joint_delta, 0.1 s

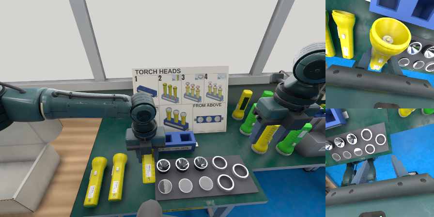R joints 90 73 -80 125 96 -98 51, 356 -299 228, 0 0 -100, 1 -100 0, 58. L joints 88 19 -102 101 89 -78 83, 397 23 100, -5 -1 -100, 2 -100 0, 40. Torso joints 412. Base. Head -4 40. Camera 114 -6 549, 76 -5 -64, -7 -100 0

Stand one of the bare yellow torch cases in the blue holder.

R501500501500501500500500 L541441487527380506607460 B500500500 E501500
